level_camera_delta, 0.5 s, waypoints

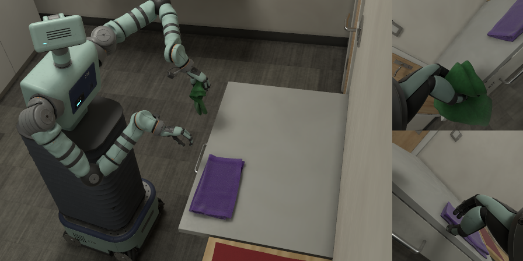R -181 1469 1318, 46 88 -14, 84 -48 -25, 26, tips 13 20 104, 18 59 105, 3 59 106. L -117 1398 1546, 0 100 0, -96 0 29, 15, tips 12 -23 105, 18 -51 105, 4 -50 105. Base. Camera 2320, -7 73 68, 100 10 0

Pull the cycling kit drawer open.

R501500499500500500499t500500500i500500500m500500500 L501500499500500500485t501495500i500503500m500503499 B458466527
